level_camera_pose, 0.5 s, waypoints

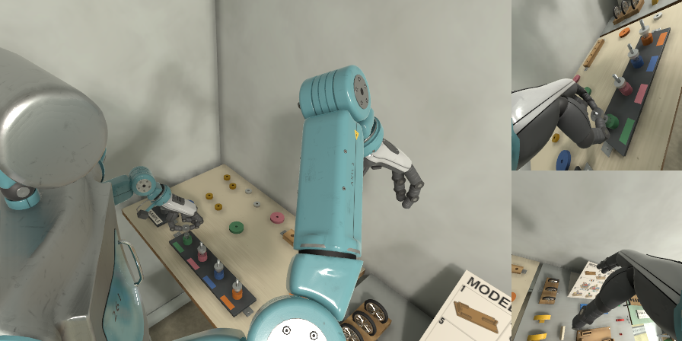R 201 375 440, 0 100 0, 98 0 22, 96, tips 15 -12 123, 21 106 124, 4 106 125. L -192 806 788, 0 100 0, -98 0 -19, 10, tips 18 -29 106, 18 -64 108, 6 -45 63. Base. Camera 1670, 2 59 81, 100 -3 0
R550594360500600500598500522096t500500500i500500500m500500500 L452702447500600500402500481010t500500500i500500500m500500500 B500500500

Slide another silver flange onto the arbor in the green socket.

L452704447500600500402500480000t500496499i501506497
